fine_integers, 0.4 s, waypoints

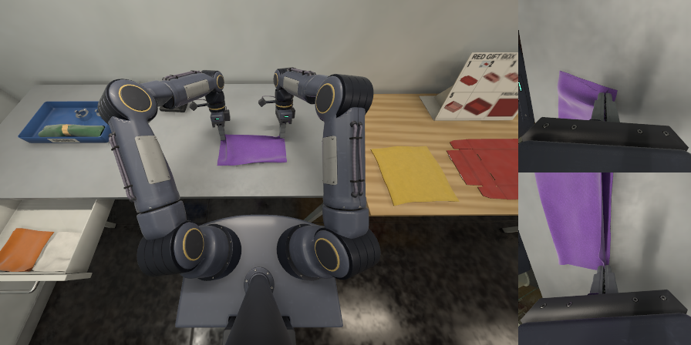R 535 -103 878, -37 -3 -93, 92 10 -38, 2. L 522 160 878, -37 -4 -93, 92 9 -37, 2. Base. Head 0 63. Camera 38 0 1487, 45 0 -89, 0 -100 0
53494,-10288,87766,-19090,-21191,4074,163,52245,15953,87763,-19165,-21187,4109,175,0,0,0,-16,11001

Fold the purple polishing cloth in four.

53488,-10389,87699,-19133,-21200,4183,1563,52321,15950,87731,-19163,-21185,4101,1575,-1,-17,-4,-23,10993
